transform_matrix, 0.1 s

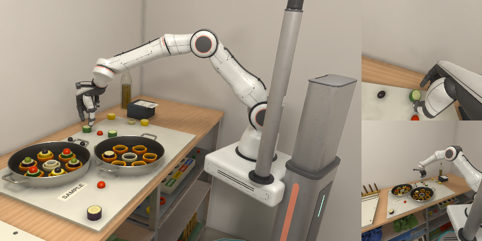R 710 409 70, 1 0 -100, 100 -2 1, 28, tips 21 32 176, 22 101 178, 9 62 105, -14 57 94, -31 55 84. Base. Camera -501 1053 599, 65 -68 -35, -70 -71 8
matrix: 0.022 1.000 0.006 0.710 1.000 -0.022 -0.001 0.409 0.000 0.006 -1.000 0.070; gripper: 0.028; thumb: 0.021 0.032 0.176; index: 0.022 0.101 0.178; middle: 0.009 0.062 0.105; ring: -0.014 0.057 0.094; little: -0.031 0.055 0.084
base: 0.000 0.000 0.000

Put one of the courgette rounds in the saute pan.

matrix: 0.023 1.000 0.007 0.711 1.000 -0.023 0.000 0.409 0.000 0.007 -1.000 0.067; index: 0.022 0.100 0.178; little: -0.030 0.055 0.084
